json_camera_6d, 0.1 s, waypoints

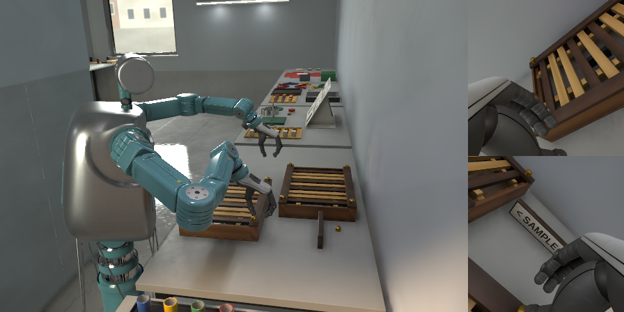R 83 179 1281, 4 94 33, 98 3 -20, 26, tips 15 27 124, 24 67 125, 7 67 126. L 151 -10 1689, 4 94 33, -100 5 -3, 27, tips 15 -26 124, 24 -68 125, 6 -68 125. Base. Camera 686, -4 -94 -33
{"right": {"position": [0.083, 0.179, 1.281], "rotation": [0.195, -0.328, 0.924, 0.980, 0.029, -0.197], "gripper": 0.026, "thumb": [0.015, 0.027, 0.124], "index": [0.024, 0.067, 0.125], "middle": [0.007, 0.067, 0.126]}, "left": {"position": [0.151, -0.010, 1.689], "rotation": [0.050, 0.332, -0.942, -0.998, 0.054, -0.034], "gripper": 0.027, "thumb": [0.015, -0.026, 0.124], "index": [0.024, -0.068, 0.125], "middle": [0.006, -0.068, 0.125]}, "base": [0.000, 0.000, 0.000]}

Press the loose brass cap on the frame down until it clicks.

{"right": {"position": [0.086, 0.184, 1.282], "rotation": [0.194, -0.325, 0.926, 0.980, 0.027, -0.197], "gripper": 0.026, "thumb": [0.016, 0.027, 0.124], "index": [0.024, 0.067, 0.125], "middle": [0.007, 0.067, 0.125]}, "left": {"position": [0.151, -0.010, 1.688], "rotation": [0.050, 0.332, -0.942, -0.998, 0.054, -0.034], "gripper": 0.026, "thumb": [0.015, -0.027, 0.124], "index": [0.024, -0.067, 0.125], "middle": [0.006, -0.067, 0.125]}, "base": [0.000, 0.000, 0.000]}
